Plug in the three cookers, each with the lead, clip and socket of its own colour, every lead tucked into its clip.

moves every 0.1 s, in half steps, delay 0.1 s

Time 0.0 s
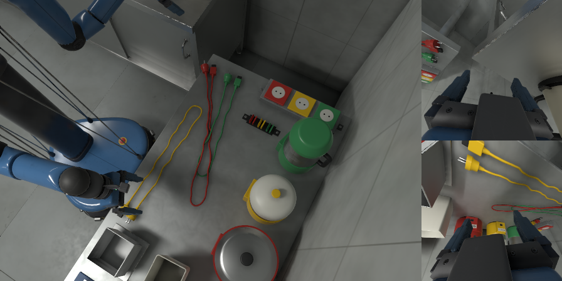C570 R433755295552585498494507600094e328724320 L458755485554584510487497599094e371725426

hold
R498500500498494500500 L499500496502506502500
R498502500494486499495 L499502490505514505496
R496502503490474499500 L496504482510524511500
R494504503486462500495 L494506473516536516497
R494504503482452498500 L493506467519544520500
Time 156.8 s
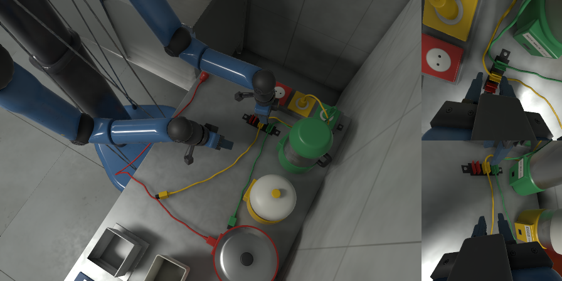C570 R503770343561579506572448453028e387733344 L538780373516598492463498407040e460725418

L490518490499522494500
L490530488499512496503
L492534491
L495532497
L498528498
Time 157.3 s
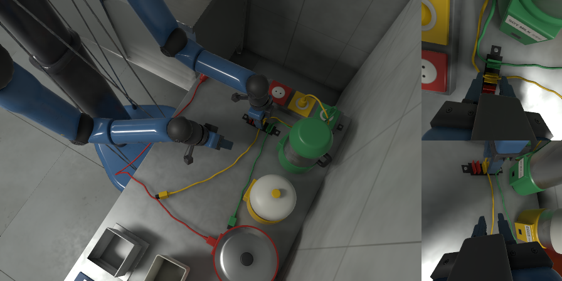C570 R503770343561579506572448453028e387733344 L536786370518598489450500413040e458727419

L500524500
L500514500
R500500500 L500502500500500500497
L500478500
L498454502502502500496
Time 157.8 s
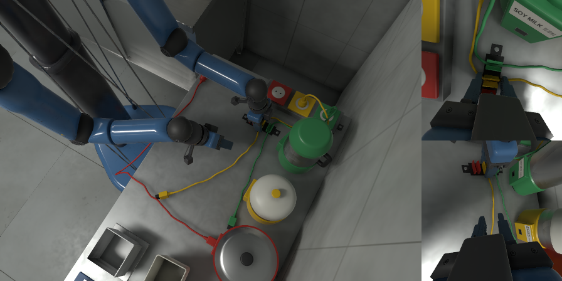C570 R503770343561579506572448453028e387733344 L536791370518598489450500413043e458726418

L492446510506508501500
L481452520513518502503
L471464533523530502500
L463476545529540501500
L456482552533546502500
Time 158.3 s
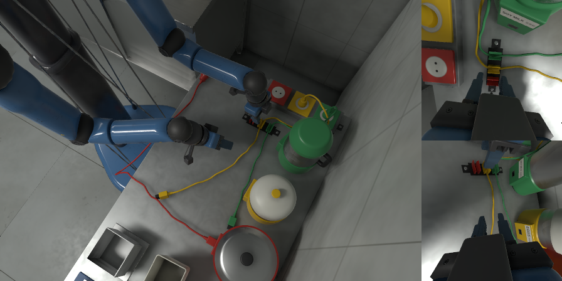C570 R503770343561579506572448453028e387733344 L532779374516599497439508421039e456727419

L452484553537550502500
L450492551539552501500
L447500548539552503500
L447504546539550503500
L449504543539550501500
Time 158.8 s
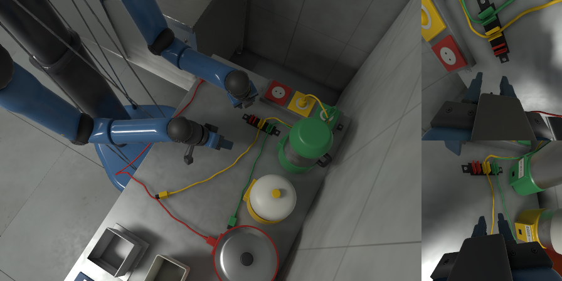C570 R503770343561579506572448453028e387733344 L518776389520595525409527469042e443732425

L449504543537552502500
L451504543537552502500
L453504543537550502500
L450504539535548502500
L443506536531540501500
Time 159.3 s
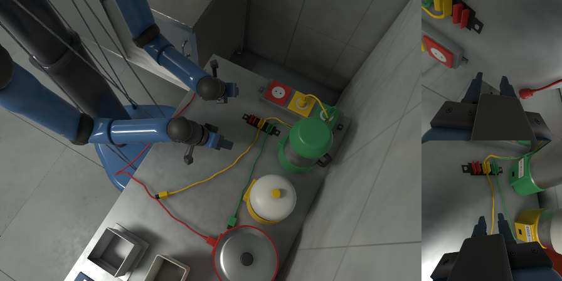C570 R503770343561579506572448453028e387733344 L505777400534584542406527520042e431734433

L437510533525532502500
L430512530520526501500
L426512529516522501500
L424514529514518502500
L426514527513518502500
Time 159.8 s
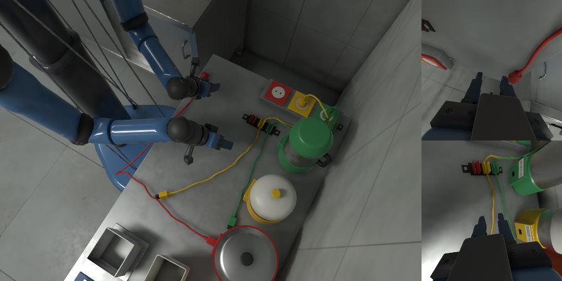C570 R503770343561579506572448453028e387733344 L487780409547574548417518553042e420733450

L435512521511514502500
L450508517508510501500
L473506509504506501500
hold
L498500500
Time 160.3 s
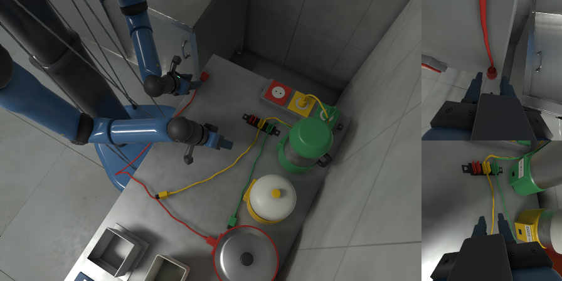C570 R503770343561579506572448453028e387733344 L472782414553570548425512565042e420731462

hold
L502502502500498500500
L510510508502494502500
L517520515505490505500
L520526519505490505500
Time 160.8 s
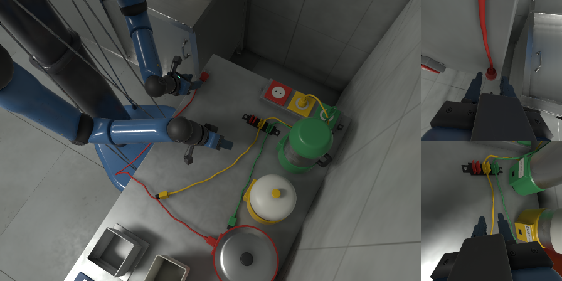C570 R503770343561579506572448453028e387733344 L473783415551570550423511563042e419731461

L520526519505492503500
L517524517
L513520516
L508510511
L503502504
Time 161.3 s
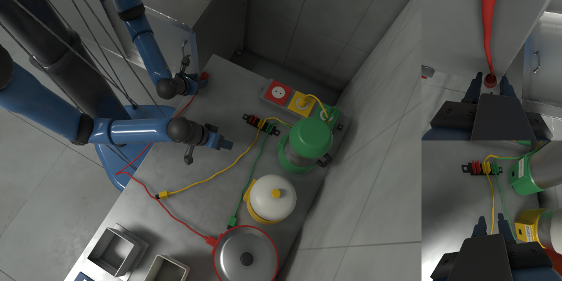C570 R503770343561579506572448453028e387733344 L478790420546570555419507559042e417732458

hold
L500500500500500500469
hold
hold
hold
hold
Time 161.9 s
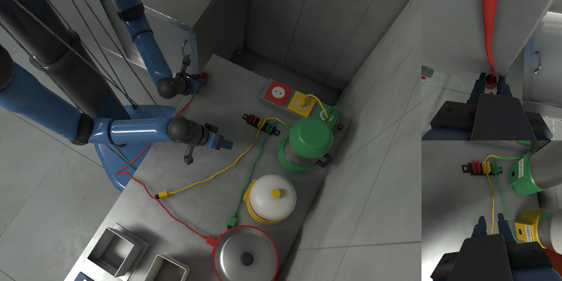C570 R503770343561579506572448453028e387733344 L478790420546570555419507559026e417732458

hold
L500498500
L506482497
L515464491
L522462488500500500497
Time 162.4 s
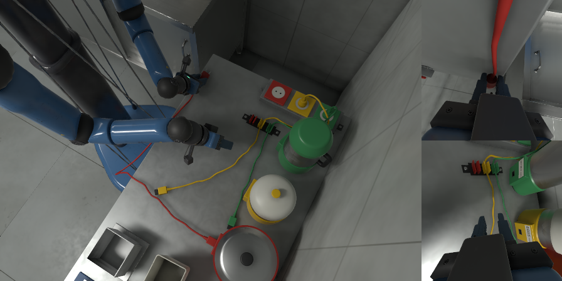C570 R503770343561579506572448453028e387733344 L479788420546570554419507559010e417732457

L526468485
L516482489
L506494497
hold
L498500500500500500512
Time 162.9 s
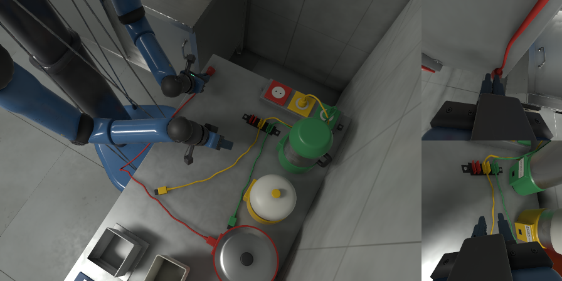C570 R503770343561579506572448453028e387733344 L483782417546570555419507559007e417732455

L497502505498502502500
L495504509497502507526
L495508515496504511500
L493510517495504515512
L493510516496504513500
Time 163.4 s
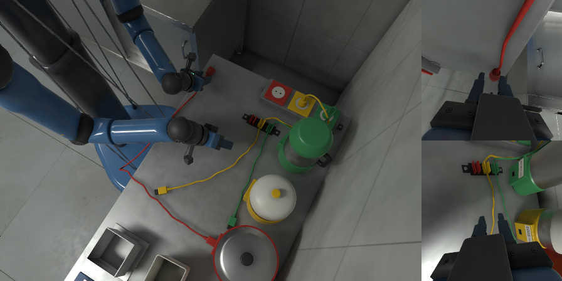C570 R503770343561579506572448453028e387733344 L482783419543573552420504560033e416732456

L494506511497504509500
L497504507497502505500
hold
hold
L503508506
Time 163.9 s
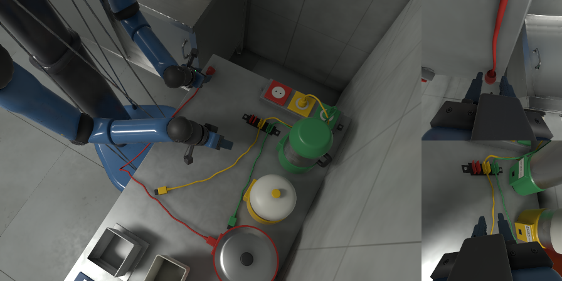C570 R503770343561579506572448453028e387733344 L481785422539578549422500562040e413731458

L506516511
L509520515
L509520515
L508518513500502500500
L506516511
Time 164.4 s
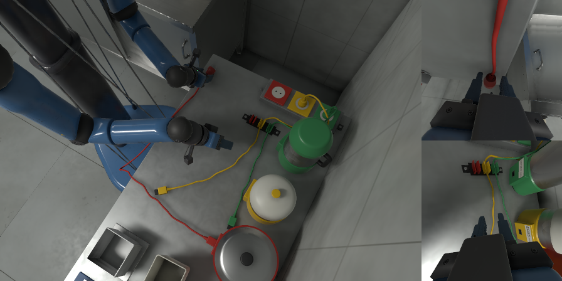C570 R503770343561579506572448453028e387733344 L483789425539578549422500562040e411731458

L503510508
hold
L502502502500500500493
hold
hold
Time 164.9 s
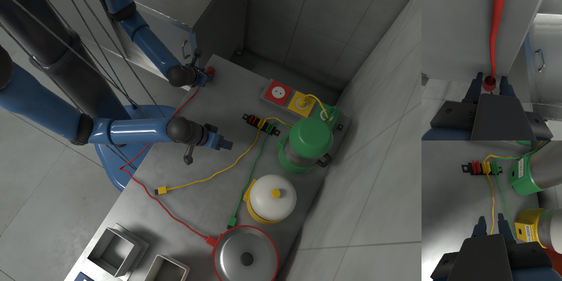C570 R502770343561579506572448453028e387733344 L484791426539578549422500563040e410731458

hold
L502502502500500500493
hold
L502502500500500500493
hold
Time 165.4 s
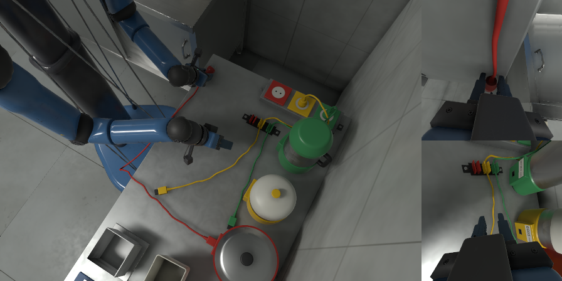C570 R502770343561579506572448453028e387733344 L484791426539578549422500562027e410731457

hold
hold
L500502500500500500493
L500502500500500500504
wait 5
L500502500498500500510
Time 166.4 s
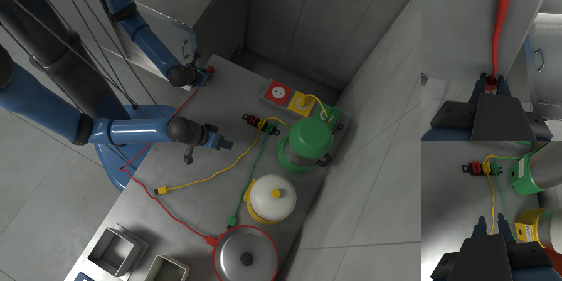C570 R503770343561579506572448453028e387733344 L484791426539578549422500562026e410731458

L500502500498500500506
L498502502
hold
hold
hold
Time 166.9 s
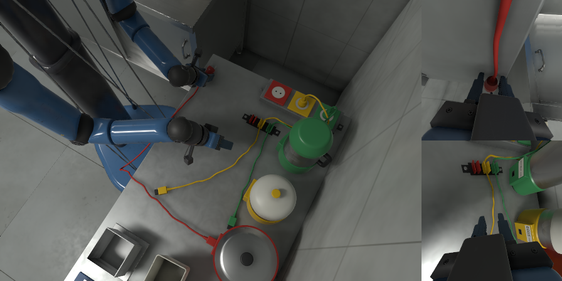C570 R503770343561579506572448453028e387733344 L484791426539578549422500562032e410731458

L502504502
L502508502
hold
hold
L502510502500500500478
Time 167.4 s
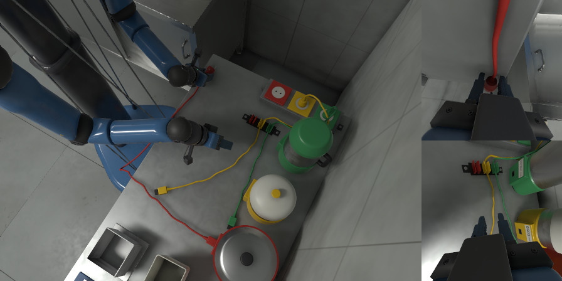C570 R502770343561579506572448453028e387733344 L484791426539578549422500562032e410731457

hold
hold
hold
hold
hold
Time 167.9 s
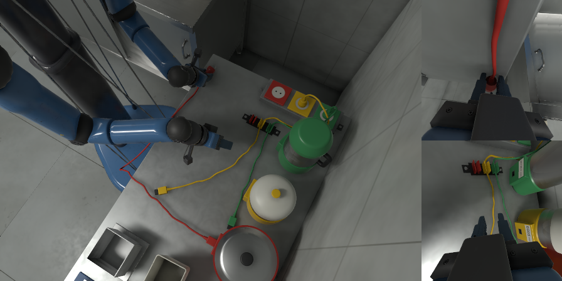C570 R502770343561579506572448453028e387733344 L484791426539578550422500562026e411731457

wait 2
L504496501498502500504
L504484499
L511472492
L518468487500498500504
L522470486500498500504
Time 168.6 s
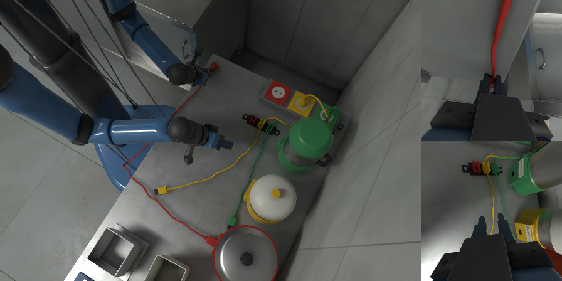C570 R503770343561579506572448453028e387733344 L485788426539578548422500563020e410731457

L513484492
L506496497500500500505
L500500502
hold
R499500506503500504500 L506494497498502498504
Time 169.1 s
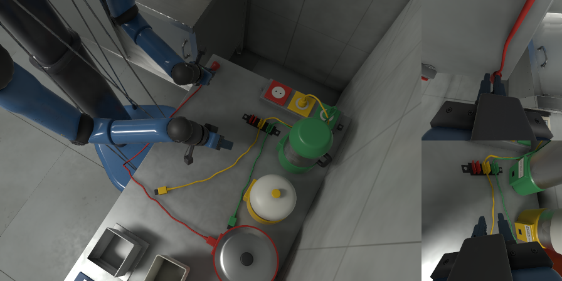C570 R503770343561579506572448453028e387733344 L488784424539578549422500562010e412732455

R495504517506500509500 L520482486493504493500
R490510534511502518500 L538470473485506486514
R486516557519502529500 L558458461478510479500
R479520577525502538497 L578452456471514473526
R470524595526502544500 L592450458466516469500
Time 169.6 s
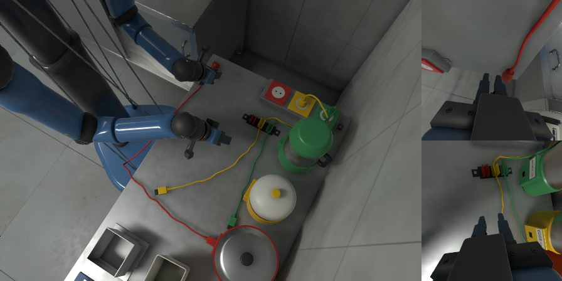C570 R500772351550586513577463449028e392732345 L496778418549579538426514565022e412732453

R464524606522504543500 L601454462464518468506
R456520607514506536500 L603460474460520468500
R451518606507508527500 L598464489460522470500
R450516600497510519500 L582468502463520474500
R452512587492510512500 L561476510468516479500
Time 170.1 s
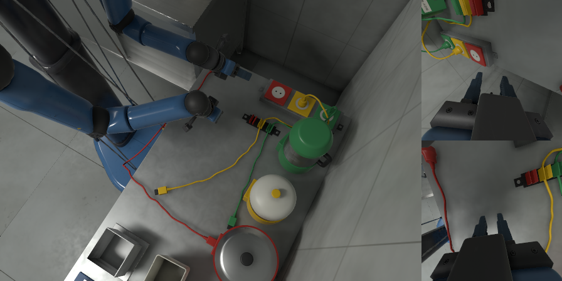C570 R490779378519595525581500441025e400730350 L523767410573568502447555564042e410732447

R463510565491508506500 L540486509477512486500
R477506543494506501500 L525492506486508490500
R489504518498502500500 L513494502
hold
L500500500
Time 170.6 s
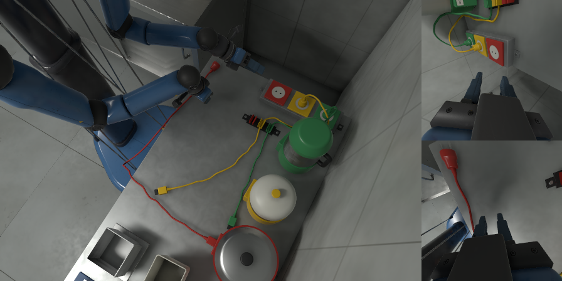C570 R481781394515597518577500436025e398730355 L533762412580557483460572557042e409733443

hold
B500500503
B500500515
B500500533
B500500549
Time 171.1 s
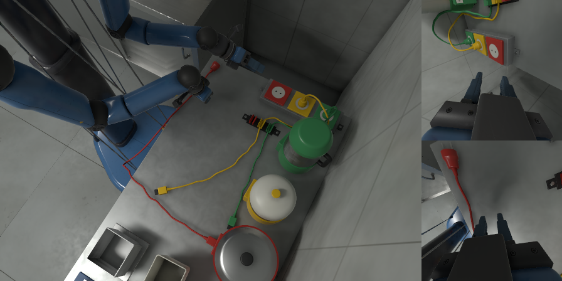C570 R481781395515597519578500437025e399730355 L533762415580557484459572556042e408733443

B500500557
B500500557
B500500550
B500500536
B500500517
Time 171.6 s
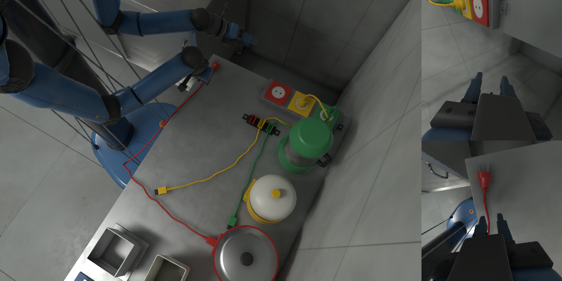C570 R481781415511597521589500454025e408730359 L528763445582558500449572547042e400733448

hold
hold
R502514502 B500500501
R501530508
R503536512
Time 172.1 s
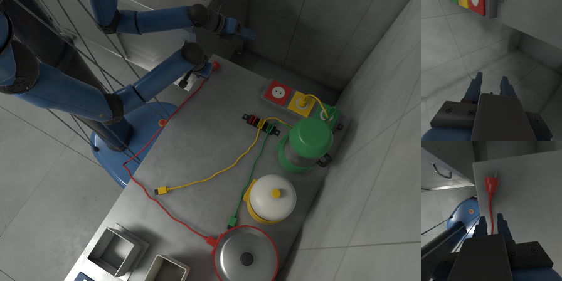C570 R480783419510597522590500457025e409730360 L526763449582558503448572545042e398733448

R503536510
R501534508
R502530506
R502518504
hold
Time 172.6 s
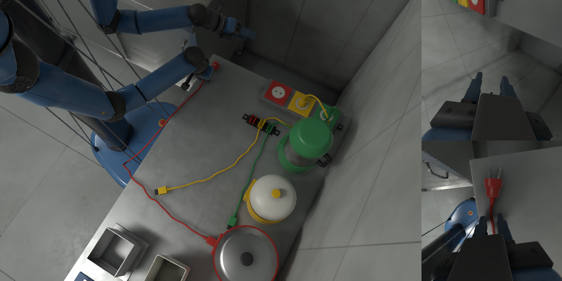C570 R481792421510597521590500457025e411729362 L526763449582558503448572545042e398732448

hold
R500502500500500500497
hold
hold
R498502500500500500497
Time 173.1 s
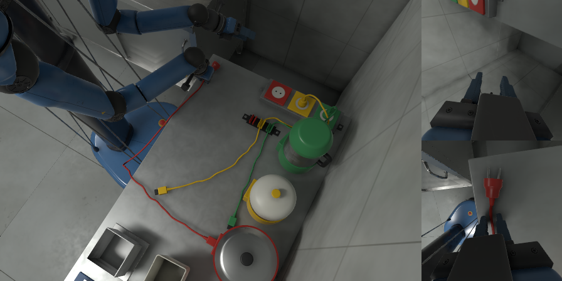C570 R481792421510597521590500457022e411729362 L526763449582557503448572545042e398733448

hold
R498502500500500500497
hold
R500502500500500500497
hold
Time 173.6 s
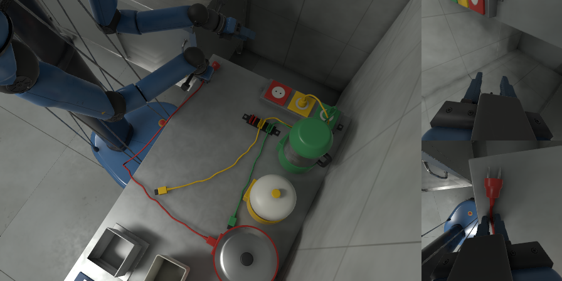C570 R481792421510597521590500457013e410729362 L526762449582557503448572545042e398733448

R502502500500500500497
hold
R500502500500500500497
hold
R500502500500500500497
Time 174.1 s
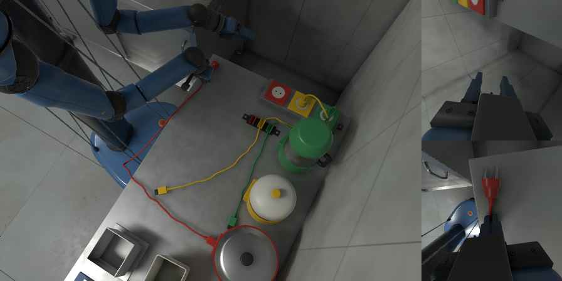C570 R481792421510597521590500457006e411729362 L526763449582557503448572545042e398733448

hold
hold
hold
hold
R502482494500500500507
R507462487
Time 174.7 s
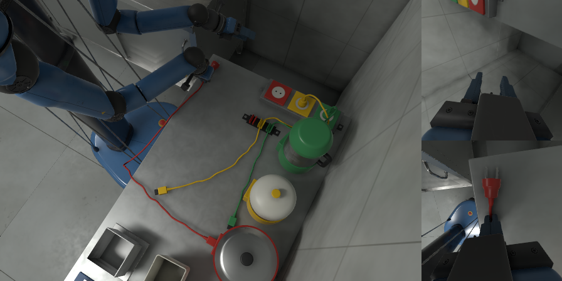C570 R481791421510597521590500457005e410730361 L526763449582558503448572545042e398733448

R518454473498502504500
R525454458496506506507
R536452447493510508500
R543452439491512509500 L498500498498500500500
R549456438489512509500 L495504486492502497500
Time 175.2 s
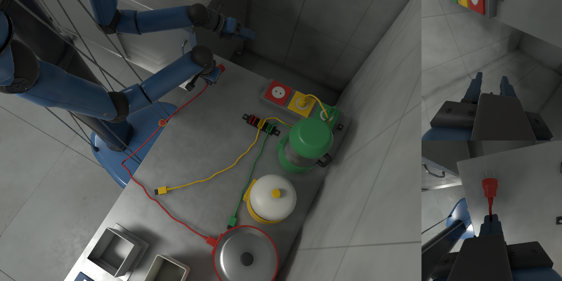C570 R489778409506598516587503451005e416728361 L526763449582557503448572545042e398732448

R555460442489512509500 L488508471484502495500
R558468448489514511500 L481510458476502494500
R564474455491514511500 L476512448472504494500
R567478459491512509500 L475512440471506492500
R567480461489512509500 L477512434471504492500
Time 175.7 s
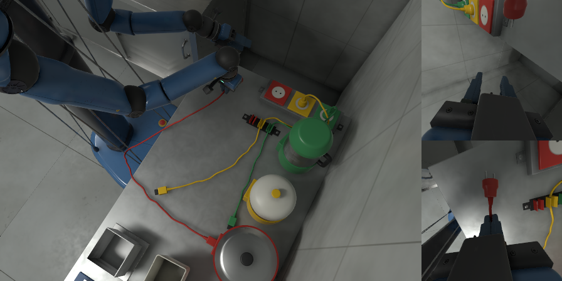C570 R504771396498600508580506441005e429722362 L522765439585553490453582532042e393731449

R559484468491510507500 L479508428471504492500
R546488477494508506500 L480502422475504492500
R523492488 L480498420476504494500
R506496494 L482498420478504494500
L484498421480504494500
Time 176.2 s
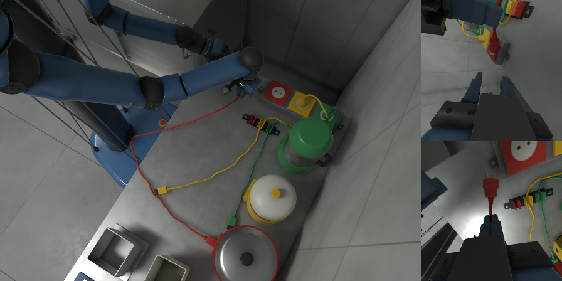C570 R516767390493600502576507435005e444711363 L516766418587542476459591511042e389730456

L486496421482504495500
L487496433484502497500
L490498451486502497500
L494498473
hold
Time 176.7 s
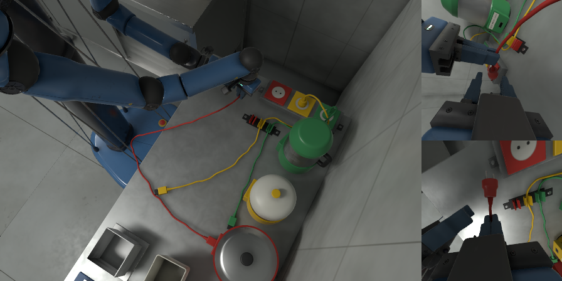C570 R516768390493600502576507435005e444711363 L513766401588534468464593499042e395731462

L500498498498500500500
L500500500
hold
L502502500
L510506499501500508500
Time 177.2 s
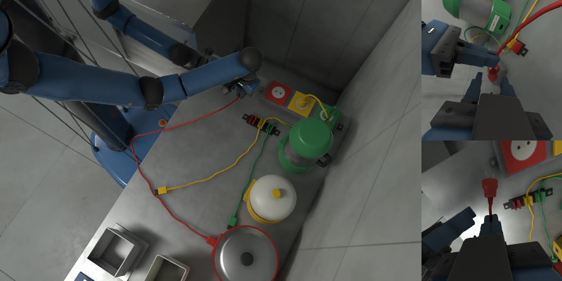C570 R516767390493600502576507435005e444711363 L513766401588534468464593499042e395731461

L520508496501500518497
L529512492500500524500
L533514491500500524500
L533516489501500518500
L531518488
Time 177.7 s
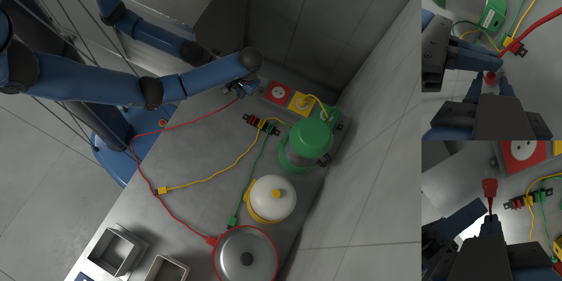C570 R516767390493600502576507435005e444711363 L520769399581549468448586499039e401733456

L527518488
L523514490
L514508495500500502500
hold
hold
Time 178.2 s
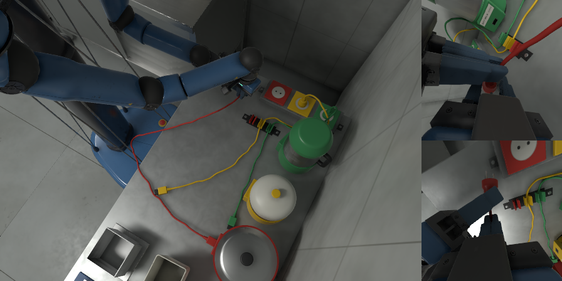C570 R516767390493600502576507435005e444711363 L526773397580551468446584499039e409734452

L498498500500500500493
hold
hold
L500500500
L500500500500500500493
hold
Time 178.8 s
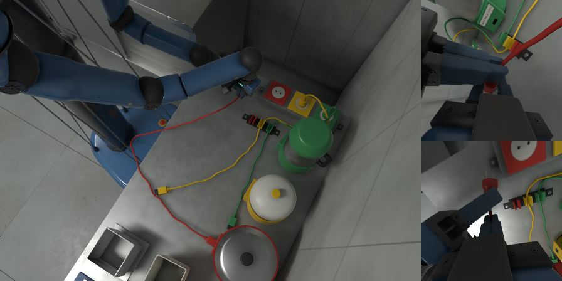C570 R516767390493600502576507435005e444711363 L526773397580551468446584499032e409734452

L500500500500500500493
hold
hold
hold
R500498500500500500514
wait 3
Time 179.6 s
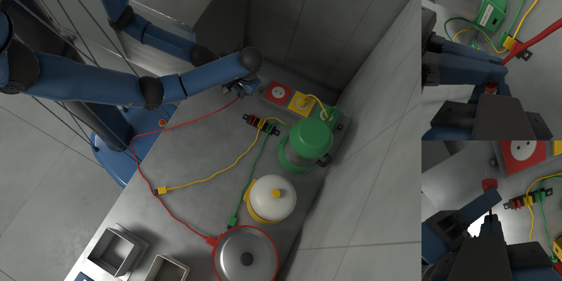C570 R516767390493600502576507435007e444711363 L526773397580551468446584499027e409734452

hold
L500498500
hold
hold
R500490498
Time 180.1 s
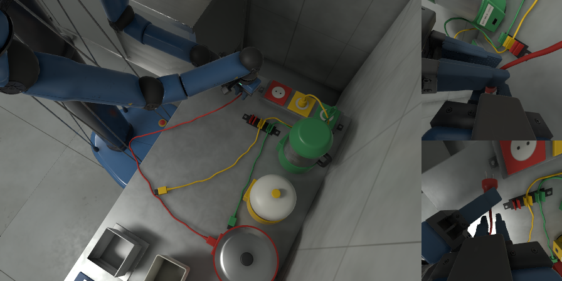C570 R516767390493600502576507435019e444711363 L526773397580551468446584499027e409734452

R501470492
R498464476500498494500
R491478455503492484500
R485494441504488476504 L502498500498498500500
R483502432504488472500 L508494499492492501500
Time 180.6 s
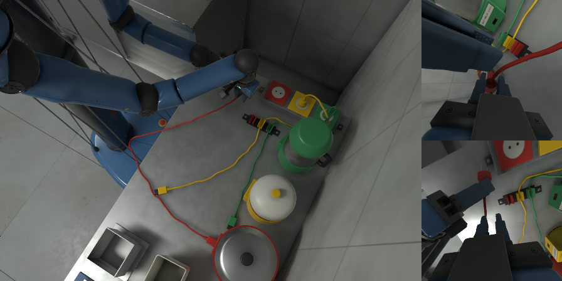C570 R515762381504600504579499439019e437718358 L527773397580551468446584498027e409734452

R481506432504486472506 L516490499482484505500
R481508434502486472500 L524488502473476508500
R483508436502486470500 L530488504467470509500
R485508437504486470500 L536484505463466511500
R484506443504488474503 L538484505459464511500
